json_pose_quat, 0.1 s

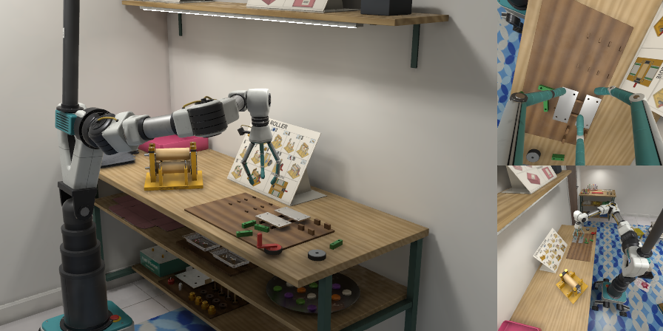R 545 -380 945, 5 0 -100, 98 -18 5, 66, tips 0 -40 199, 34 20 199, -34 20 200. Base. Camera -811 -2056 1663, 58 76 -29, 79 -61 -1
{"arm": {"position": [0.545, -0.380, 0.945], "rotation": [0.014, 0.767, 0.641, 0.018], "gripper": 0.066, "thumb": [0.000, -0.040, 0.199], "index": [0.034, 0.020, 0.199], "middle": [-0.034, 0.020, 0.200]}, "base": [0.000, 0.000, 0.000]}

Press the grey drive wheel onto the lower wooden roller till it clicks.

{"arm": {"position": [0.526, -0.465, 0.925], "rotation": [0.019, 0.671, 0.741, 0.022], "gripper": 0.067, "index": [0.035, 0.020, 0.199]}}
